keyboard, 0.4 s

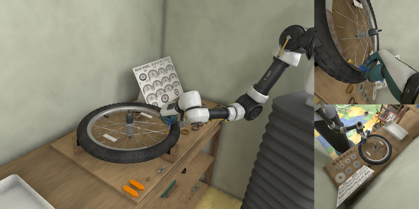R 85 555 927, 18 84 51, -94 0 33, 8, tips 15 35 124, 24 58 125, 6 59 125, -10 43 56, -22 42 51. Base. Camera 1477, 2 45 89, 100 -4 0

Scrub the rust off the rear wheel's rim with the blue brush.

> a2 w61 q15 x8
